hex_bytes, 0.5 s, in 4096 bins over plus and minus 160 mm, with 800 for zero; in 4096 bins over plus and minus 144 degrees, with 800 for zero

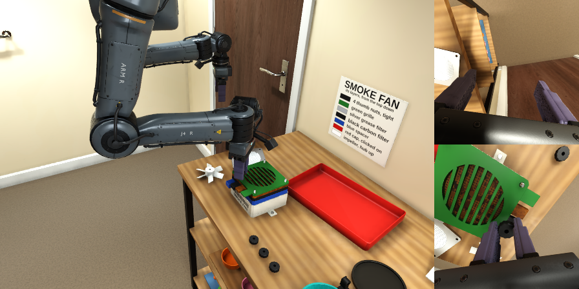R 70 556 713, 0 100 0, -40 0 -92, 24. L 11 491 1161, 0 100 0, -12 0 99, 94. Base. Camera 1482, 0 54 84, 100 0 0

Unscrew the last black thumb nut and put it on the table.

C41CF17EC7FB803AF1FFF800800800800800800000800800800
